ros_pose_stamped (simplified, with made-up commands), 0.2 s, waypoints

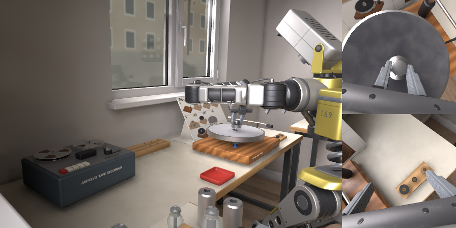R 558 -180 905, 56 3 -83, 4 -100 -1, 110. L 423 149 890, 47 -9 -88, -19 -98 0, 31. Base. Camera -758 798 1172, 95 -24 -19, -24 -97 1
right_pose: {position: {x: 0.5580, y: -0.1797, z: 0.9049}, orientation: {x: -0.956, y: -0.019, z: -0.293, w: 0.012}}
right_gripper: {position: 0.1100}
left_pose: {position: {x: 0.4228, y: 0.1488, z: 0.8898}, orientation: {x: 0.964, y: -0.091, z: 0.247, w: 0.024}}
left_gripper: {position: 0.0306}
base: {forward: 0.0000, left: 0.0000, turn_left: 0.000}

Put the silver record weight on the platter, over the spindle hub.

right_pose: {position: {x: 0.5578, y: -0.1797, z: 0.9051}, orientation: {x: -0.956, y: -0.019, z: -0.294, w: 0.011}}
left_pose: {position: {x: 0.4361, y: 0.1457, z: 0.8888}, orientation: {x: 0.964, y: -0.092, z: 0.249, w: 0.024}}
left_gripper: {position: 0.0199}
base: {forward: 0.0001, left: 0.0001, turn_left: 0.000}
